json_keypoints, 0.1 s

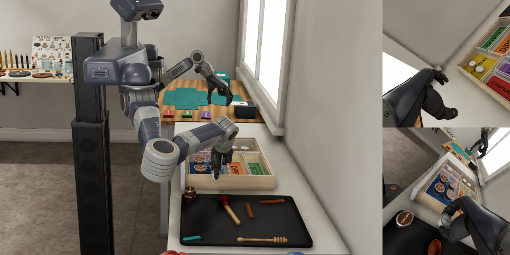R 346 -145 880, -1 -1 -100, 6 100 -1, 21, tips 15 28 124, 23 64 126, 6 64 125, -10 42 56, -22 42 51. L 397 420 982, 0 0 -100, -97 26 0, 70, tips 15 -4 124, 24 -89 126, 6 -89 125, -10 -40 66, -21 -39 60. Base. Camera 211 -1525 1531, 3 94 -33, 100 -2 2
{"right": {"points": [346.9, -144.1, 999.8, 344.4, -165.2, 880.0, 346.9, -124.3, 879.7], "thumb": [15.0, 28.1, 123.7], "index": [23.4, 64.1, 125.5], "middle": [6.1, 63.9, 125.2], "ring": [-10.4, 41.9, 56.3], "little": [-22.0, 42.0, 51.0]}, "left": {"points": [397.3, 420.4, 1102.4, 353.7, 432.1, 982.4, 441.1, 408.7, 982.4], "thumb": [15.0, -3.9, 124.5], "index": [24.0, -89.3, 125.7], "middle": [6.3, -89.4, 125.3], "ring": [-9.6, -40.3, 66.0], "little": [-21.4, -39.4, 59.5]}, "base": [0.0, 0.0, 0.000]}

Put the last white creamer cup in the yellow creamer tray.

{"right": {"points": [367.4, -95.9, 999.4, 364.4, -109.0, 879.4, 369.6, -83.4, 879.3], "thumb": [15.4, 37.9, 121.9], "index": [22.6, 58.8, 124.2], "middle": [6.0, 58.6, 123.3], "ring": [-10.6, 42.2, 56.2], "little": [-21.6, 42.0, 50.8]}, "left": {"points": [397.3, 420.5, 1102.4, 353.6, 432.1, 982.4, 441.1, 408.7, 982.5], "thumb": [15.1, -3.8, 124.4], "index": [24.0, -89.5, 125.7], "middle": [6.2, -89.9, 125.2], "ring": [-9.7, -40.4, 66.2], "little": [-21.2, -39.4, 59.5]}, "base": [-0.2, 0.1, 0.000]}
